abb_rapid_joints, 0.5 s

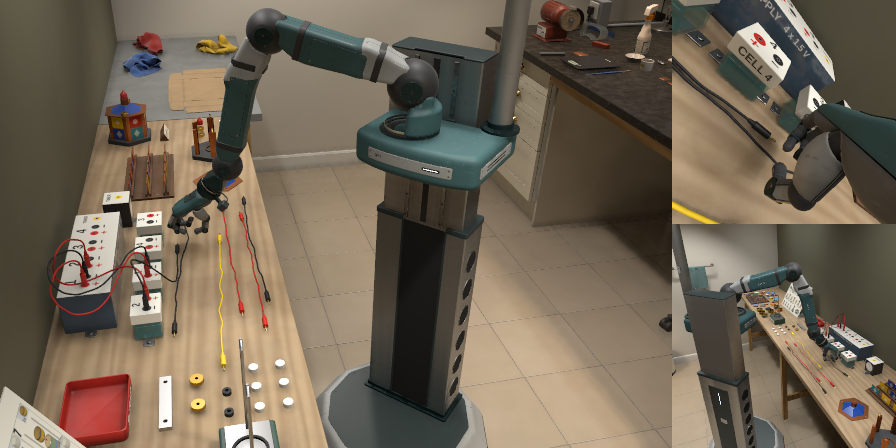R joints 65 66 100 -24 -13, 303 -501 29, -11 -8 -99, 58 -81 0, 10, tips 17 29 106, 18 65 108, 6 43 74. Torso joints 828. Base. Camera 1353 645 947, -72 -47 -50, -55 83 1
MoveAbsJ [64.9,66.3,100.4,-24.3,-13.0], vmax, fine, tool0;
g_MoveTo 9.7;
Set_thumb [17.3,29.4,106.2];
Set_index [17.7,64.7,107.7];
Set_middle [6.3,43.5,74.0];
Set_torso [828.4];
Set_base [0.0,0.0,0.0];

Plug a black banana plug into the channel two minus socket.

MoveAbsJ [61.0,69.5,95.9,-23.4,-13.0], vmax, fine, tool0;
g_MoveTo 5.3;
Set_thumb [17.4,30.4,105.7];
Set_index [17.8,62.8,108.4];
Set_middle [6.3,43.4,74.6];
Set_base [-0.1,0.0,0.0];
